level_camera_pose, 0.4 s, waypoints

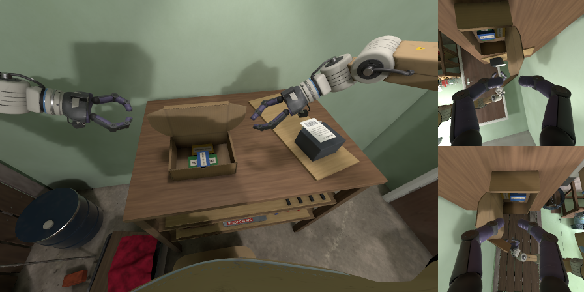R 118 356 393, -77 64 -3, 5 1 -100, 23, tips 0 -20 146, 0 20 146. L -251 316 377, 82 48 31, -27 -14 95, 24, tips 0 20 130, 0 -20 131. Base. Head -9 50. Camera 542, 0 77 63, 100 0 0
R530589348423564497505501400023t500500500i500500500 L437579344582548531473486595024t500500500i500500500 B500500500 E500500

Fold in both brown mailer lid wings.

R533584363412548502498500400024t500500499 L436586349584547528468499595024i500499500 E501500
